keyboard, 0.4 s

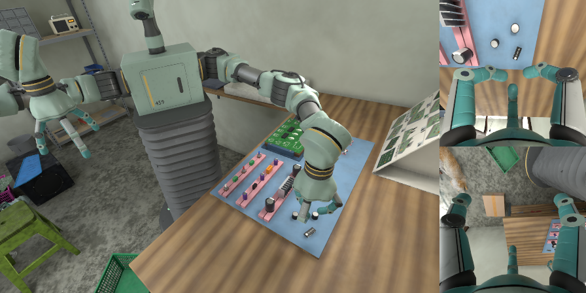R -439 306 497, 0 100 0, 96 0 28, 142, tips 0 -82 147, 71 41 147, -71 41 147. L 179 514 366, -1 100 0, 99 1 -15, 26, tips 0 27 133, 16 -9 130, -16 -9 130. Base. Camera 624, -7 59 80, 99 12 0

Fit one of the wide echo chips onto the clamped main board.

L> d10 f38 s4 q7 z4 thumb 0 -1 1 index 5 -4 3 middle -5 -4 3
